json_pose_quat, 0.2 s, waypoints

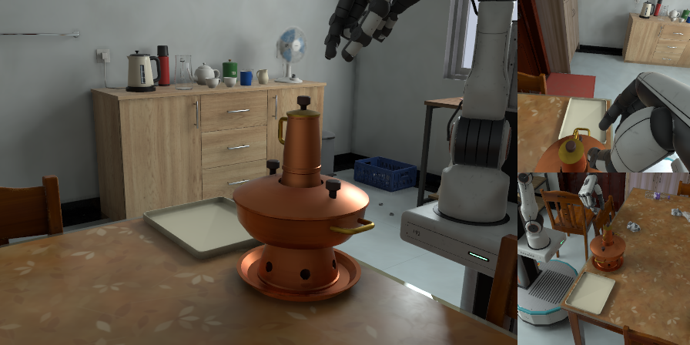R 542 29 1156, 47 -12 -88, -25 -97 0, 18, tips 21 39 176, 21 94 178, 9 61 105, -14 57 94, -31 56 84. Base. Camera 1149 654 1181, -56 -79 -26, -82 58 1
{"arm": {"position": [0.542, 0.029, 1.156], "rotation": [0.031, 0.961, -0.122, 0.246], "gripper": 0.018, "thumb": [0.021, 0.039, 0.176], "index": [0.021, 0.094, 0.178], "middle": [0.009, 0.061, 0.105], "ring": [-0.014, 0.057, 0.094], "little": [-0.031, 0.056, 0.084]}, "base": [0.000, 0.000, 0.000]}

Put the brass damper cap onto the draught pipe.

{"done": true}
